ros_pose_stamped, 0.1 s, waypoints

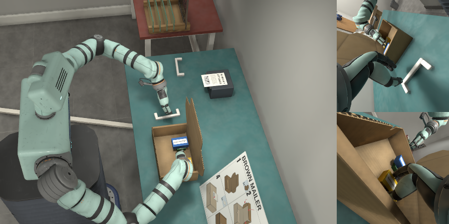R 535 -55 20, 29 8 -95, -1 100 8, 42, tips 13 12 105, 18 66 106, 3 67 105. L 509 209 73, 33 2 -94, -8 100 0, 30, tips 13 -18 105, 18 -60 105, 4 -61 105. Base. Camera 292 -852 1563, 12 57 -81, 99 -17 3
right_pose: {position: {x: 0.5354, y: -0.0553, z: 0.0203}, orientation: {x: 0.002, y: 0.988, z: 0.040, w: 0.147}}
right_gripper: {position: 0.0424}
right_thumb: {thumb_x: 0.0127, thumb_y: 0.0116, thumb_z: 0.1045}
right_index: {index_x: 0.0175, index_y: 0.0664, index_z: 0.1055}
right_middle: {middle_x: 0.0032, middle_y: 0.0668, middle_z: 0.1054}
left_pose: {position: {x: 0.5091, y: 0.2087, z: 0.0734}, orientation: {x: -0.040, y: 0.985, z: 0.006, w: 0.166}}
left_gripper: {position: 0.0301}
left_thumb: {thumb_x: 0.0125, thumb_y: -0.0180, thumb_z: 0.1047}
left_index: {index_x: 0.0177, index_y: -0.0604, index_z: 0.1053}
left_middle: {middle_x: 0.0037, middle_y: -0.0611, middle_z: 0.1051}
base: {forward: 0.0000, left: 0.0000, turn_left: 0.000}

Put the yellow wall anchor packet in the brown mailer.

right_pose: {position: {x: 0.5350, y: -0.0559, z: 0.0461}, orientation: {x: 0.002, y: 0.988, z: 0.040, w: 0.147}}
right_gripper: {position: 0.0475}
right_thumb: {thumb_x: 0.0126, thumb_y: 0.0094, thumb_z: 0.1045}
right_index: {index_x: 0.0175, index_y: 0.0694, index_z: 0.1055}
right_middle: {middle_x: 0.0032, middle_y: 0.0698, middle_z: 0.1054}
left_pose: {position: {x: 0.5089, y: 0.2087, z: 0.0737}, orientation: {x: -0.042, y: 0.985, z: 0.007, w: 0.166}}
left_gripper: {position: 0.0295}
left_thumb: {thumb_x: 0.0124, thumb_y: -0.0178, thumb_z: 0.1047}
left_middle: {middle_x: 0.0037, middle_y: -0.0608, middle_z: 0.1051}
base: {forward: 0.0000, left: -0.0001, turn_left: 0.000}
